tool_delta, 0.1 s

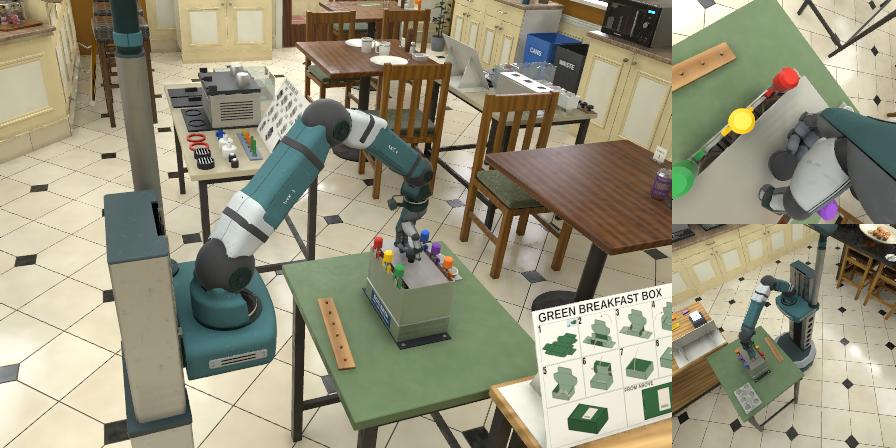R 245 838 1276, 29 81 -50, -26 57 78, 34, tips 17 22 122, 23 70 97, 5 72 103. Base. Camera 1033, 2 51 86, 100 -5 0

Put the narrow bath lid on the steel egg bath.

R500502499500499499499t500501500i500500500m500500500 B500500500
